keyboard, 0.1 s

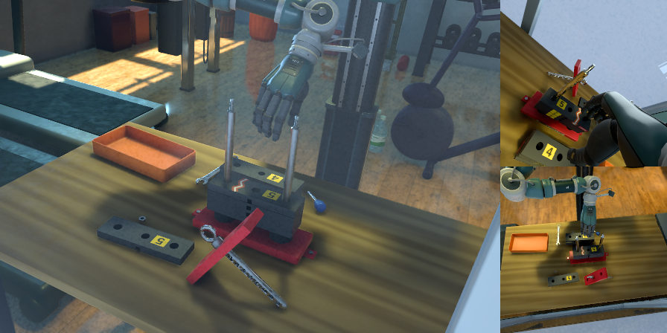R 95 376 834, -9 99 5, -51 -1 -86, 66, tips 15 6 125, 21 87 126, 4 87 125, -13 88 121, -27 89 109. Base. Camera 1395, 4 49 87, 100 -7 0

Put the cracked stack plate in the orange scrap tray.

> a10 r13 s15 x1
